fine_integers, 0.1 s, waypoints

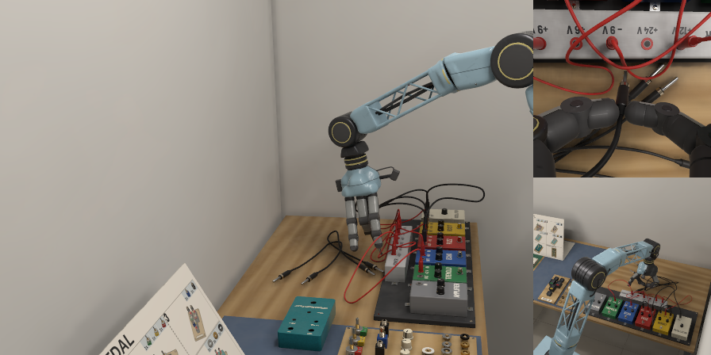R 704 -131 92, -22 2 -97, -11 99 5, 4, tips 0 -15 159, 30 95 176, 0 12 160, -30 103 173. Base. Camera 241 1500 722, 41 -87 -27, -91 -41 -5
70394,-13057,9161,1675,-29146,-499,437,0,-1524,15856,3034,9496,17589,0,1243,16029,-3034,10305,17334,0,0,0

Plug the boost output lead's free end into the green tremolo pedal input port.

71429,-12755,16205,-688,-30272,-550,36,0,-185,15025,3034,9491,17588,0,-779,14692,-3034,10797,16997,11,-2,0
